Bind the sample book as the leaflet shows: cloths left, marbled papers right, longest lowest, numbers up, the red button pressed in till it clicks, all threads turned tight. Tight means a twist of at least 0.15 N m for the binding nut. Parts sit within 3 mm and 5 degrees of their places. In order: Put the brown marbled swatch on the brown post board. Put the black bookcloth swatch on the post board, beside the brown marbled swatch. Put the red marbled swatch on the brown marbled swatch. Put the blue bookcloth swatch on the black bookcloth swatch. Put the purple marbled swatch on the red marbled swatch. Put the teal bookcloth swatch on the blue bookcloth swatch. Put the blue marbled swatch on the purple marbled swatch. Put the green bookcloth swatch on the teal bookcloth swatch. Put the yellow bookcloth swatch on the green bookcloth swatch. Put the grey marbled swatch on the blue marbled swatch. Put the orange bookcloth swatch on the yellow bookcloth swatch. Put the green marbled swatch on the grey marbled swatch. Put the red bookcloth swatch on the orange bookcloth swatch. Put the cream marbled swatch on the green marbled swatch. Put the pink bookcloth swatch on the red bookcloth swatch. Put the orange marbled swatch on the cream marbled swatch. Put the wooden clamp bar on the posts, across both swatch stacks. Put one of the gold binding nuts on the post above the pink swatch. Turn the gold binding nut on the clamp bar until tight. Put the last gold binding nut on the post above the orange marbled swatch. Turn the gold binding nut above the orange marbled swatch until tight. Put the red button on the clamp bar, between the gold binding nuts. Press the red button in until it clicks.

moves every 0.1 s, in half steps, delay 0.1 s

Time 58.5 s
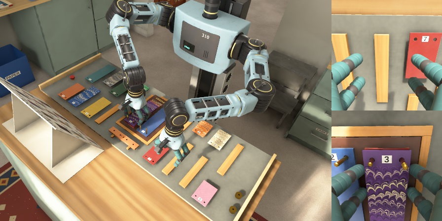C546 R485708441500600500421500562058t519463631i519537631m481537631r481463631e465626510 L521697385500600500422500562063t519540631i519461631m481461631r481539631e593645414

R497452507t500497500i500503500m500503500r500497500e500476512
R482434524e488464532
R462430549t500498500e473460554
R437446575e455468577
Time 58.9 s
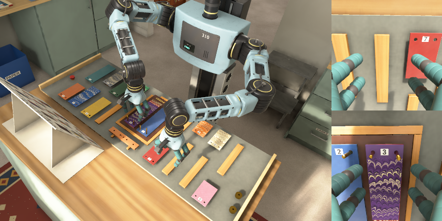C546 R484701443500600499421500562063t519461631i519540631m481539631r481461631e464622512 L521697385500600501422500562063t519540631i519461631m481461631r481539631e593645414

R421472595e447480594
R412492606e445492606
R408500608e448502611
R408500611
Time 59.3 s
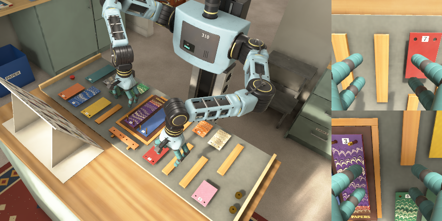C546 R472696458500600499421501562063t519460631i519540631m481540631r481461631e456617528 L521697385500600500422500562063t519540631i519461631m481461631r481539631e593645414

R408502611e454532616
R410502611e459548620
R408502611e468558619
R408504611e479562617
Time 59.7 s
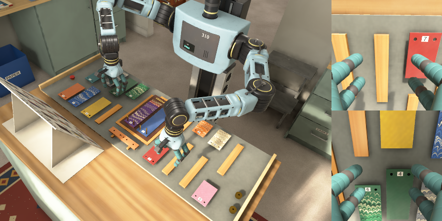C546 R457696476501600498421501562064t519460631i519540631m481540631r481460631e448621548 L521697385500600500422500562063t519540631i519461631m481461631r481539631e593645414

R407504609e490562612
R411504609
R417504603
R426512592
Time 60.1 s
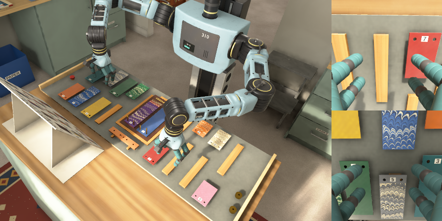C546 R441696494501600498421502562064t519460631i519540631m481540631r481460631e446631569 L521697386500600500422500562063t519540631i519461631m481461631r481539631e593645414

R436520578504502502500
R448526563
R459528551
R472524538
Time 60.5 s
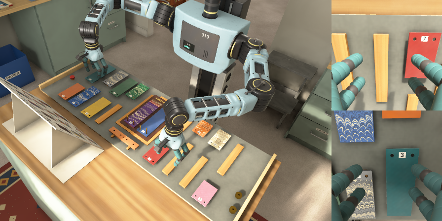C546 R431700506501600499422501562064t519460631i519540631m481540631r481460631e449638580 L521697386500600500422500562063t519540631i519461631m481461631r481539631e592645414

R483518525
hold
R497502507
hold
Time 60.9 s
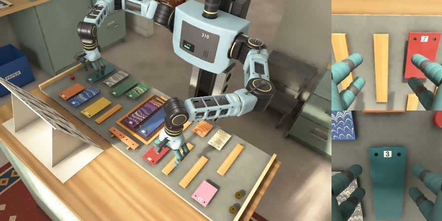C546 R428703510500600500422500562064t519460631i519540631m481540631r481460631e450641584 L521697386500600500422500562063t519540631i519461631m481461631r481539631e592645414

hold
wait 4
R503498498
hold
hold
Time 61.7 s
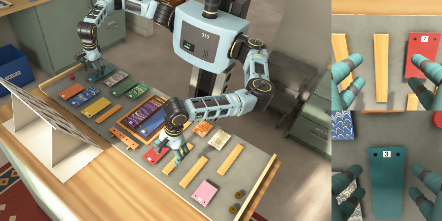C546 R428703510500600500422500562064t519460631i519540631m481540631r481460631e450641584 L521697386500600500422500562063t519540631i519461631m481461631r481539631e592645414

hold
hold
R502510503
R503522505
R503534505500498500500
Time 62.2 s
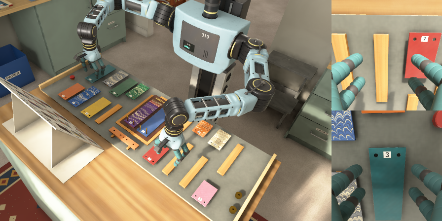C546 R428703510500600500422500562064t519460631i519540631m481540631r481460631e450641584 L521697386500600500422500562063t519540631i519461631m481461631r481539631e592645414

R502538503
R502536503
R502528503t500505500i500495500m500495500r500505500
hold
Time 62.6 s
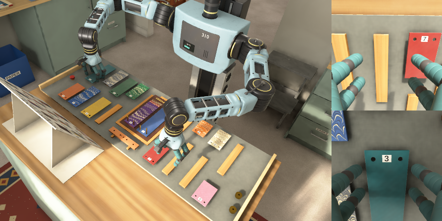C546 R428710511500600500421500562063t519460631i519540631m481540631r481461631e450642583 L521697386500600500422500562063t519540631i519461631m481461631r481539631e592645414

R503506501t500505500i500495500m500495500r500505500
Rt500501500i500499500m500499500r500501500
Rt500503499i500495499m500494499r500505499
Rt500507499i500489499m500489499r500511499
R501496502t500509499i500485498m500485498r500514498
R501478502i500486498m500486498
